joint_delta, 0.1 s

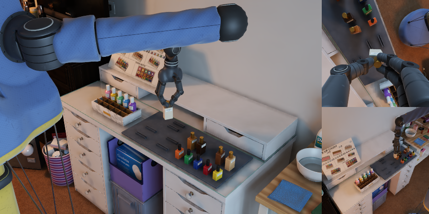R joints 98 51 -114 114 -71 0 10, 659 -308 246, -4 3 -100, -78 62 5, 4, tips 0 -14 176, 15 13 178, -15 12 178. Torso joints 838. Base. Camera -639 -1132 1136, 71 48 -51, 55 -83 -1

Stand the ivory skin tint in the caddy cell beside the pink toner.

R489457517502502502606496t500510496i500492497m500491497 T497 B500500500
